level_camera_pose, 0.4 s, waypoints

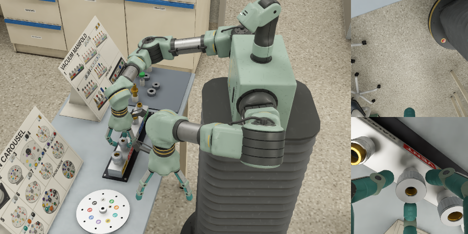R -194 1250 1209, 0 100 0, -14 0 -99, 45, tips 0 -30 146, 27 15 146, -26 16 146. L -24 1028 818, 0 100 0, 0 0 100, 142, tips 0 82 147, 71 -41 147, -71 -41 147. Base. Camera 2190, 1 68 73, 100 -1 0
R451813552500600500486500401045t500500500i500500500m500500500 L494757455500600500500500600142t500500500i500500500m500500500 B500500500

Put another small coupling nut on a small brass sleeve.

R452808553500600501489501401046t500499500m500499500
